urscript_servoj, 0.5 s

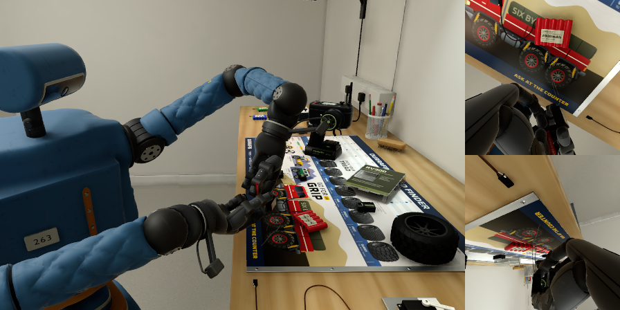R joints 97 -1 -84 77 -53 23 -6, 538 289 1008, 32 90 29, -54 43 -73, 11, tips 14 28 123, 25 65 125, 6 45 63, -14 42 57. L joints -18 121 36 100 146 -77 139, 515 280 1013, 23 -88 -42, 40 -31 86, 0, tips 16 -36 107, 24 -52 109, 6 -44 69, -13 -42 61. Torso joints 209. Camera 907 -133 1333, -69 63 -37, 68 73 -3
servoj([1.6939, -0.0215, -1.4696, 1.3449, -0.9214, 0.3982, -0.1041]) # right
rq_move(227) # right
set_thumb([0.014, 0.028, 0.123]) # right
set_index([0.025, 0.065, 0.125]) # right
set_middle([0.006, 0.045, 0.063]) # right
set_ring([-0.014, 0.042, 0.057]) # right
servoj([-0.3112, 2.1068, 0.6353, 1.7440, 2.5448, -1.3481, 2.4273]) # left
rq_move(255) # left
set_thumb([0.016, -0.036, 0.107]) # left
set_index([0.024, -0.052, 0.109]) # left
set_middle([0.006, -0.044, 0.069]) # left
set_ring([-0.013, -0.042, 0.061]) # left
set_torso([0.209])

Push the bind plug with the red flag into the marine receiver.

servoj([1.6952, -0.0198, -1.4722, 1.3519, -0.9225, 0.3949, -0.1015]) # right
rq_move(255) # right
set_thumb([0.019, 0.053, 0.115]) # right
set_index([0.023, 0.040, 0.115]) # right
set_ring([-0.013, 0.042, 0.057]) # right
servoj([-0.3305, 2.1273, 0.6329, 1.7083, 2.6125, -1.3969, 2.4633]) # left
set_thumb([0.018, -0.039, 0.106]) # left
set_index([0.024, -0.049, 0.107]) # left
